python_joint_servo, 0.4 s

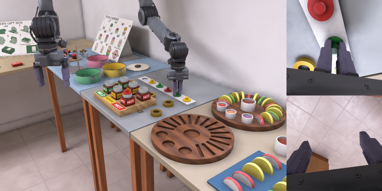R joints 19 2 0 82 13 -99 17, 546 -276 195, 5 0 -100, 49 87 2, 94. L joints 10 3 4 68 -10 -77 -8, 472 278 29, 0 0 -100, 23 97 0, 14. Torso joints 773. Base. Camera 1561 -265 573, -86 29 -42, 33 94 -3
right.servo_j([0.325, 0.033, -0.004, 1.440, 0.227, -1.720, 0.289])
right.gripper.move(0.094)
left.servo_j([0.169, 0.046, 0.063, 1.180, -0.166, -1.350, -0.139])
left.gripper.move(0.014)
torso.move(0.773)
base.move(0.000, 0.000, 0.000)

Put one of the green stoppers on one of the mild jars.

left.servo_j([0.148, 0.037, 0.075, 1.267, -0.176, -1.417, -0.138])
left.gripper.move(0.001)
